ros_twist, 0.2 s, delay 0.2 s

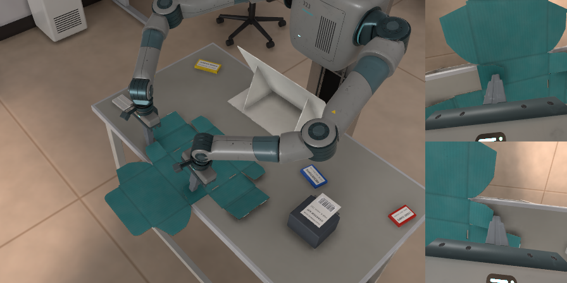R 709 -244 14, 1 6 -100, -3 -100 -6, 0. L 717 27 21, 3 -20 -98, -3 -98 20, 0. Base. Camera 1270 760 1285, -44 -50 -75, -76 65 1

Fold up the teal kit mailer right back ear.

right_twist: {linear: {x: 0.001, y: 0.044, z: 0.086}, angular: {x: 0.31, y: -0.06, z: 0.04}}
right_gripper: {position: 0.000}
left_twist: {linear: {x: 0.000, y: 0.000, z: 0.000}, angular: {x: 0.00, y: 0.00, z: 0.00}}
left_gripper: {position: 0.000}
cmd_vel: {linear: {x: 0.000, y: 0.000}, angular: {z: 0.00}}
